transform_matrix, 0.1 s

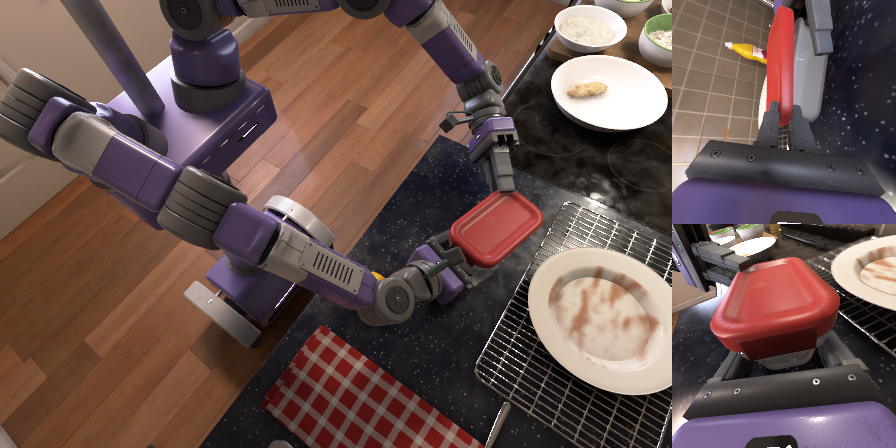R 676 120 23, 31 87 -38, 94 -33 -1, 80. L 663 242 71, 63 -73 -25, -26 11 -96, 17. Camera 698 -237 685, -35 35 -87, 80 59 -9
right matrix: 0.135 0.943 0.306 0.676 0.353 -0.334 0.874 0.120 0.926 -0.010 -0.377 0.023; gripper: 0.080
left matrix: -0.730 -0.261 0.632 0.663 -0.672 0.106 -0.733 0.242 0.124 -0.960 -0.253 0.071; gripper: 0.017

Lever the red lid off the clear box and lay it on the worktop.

right matrix: 0.131 0.943 0.306 0.676 0.365 -0.332 0.870 0.118 0.922 -0.002 -0.388 0.016; gripper: 0.071
left matrix: -0.725 -0.267 0.635 0.667 -0.673 0.081 -0.735 0.254 0.145 -0.960 -0.238 0.079; gripper: 0.000
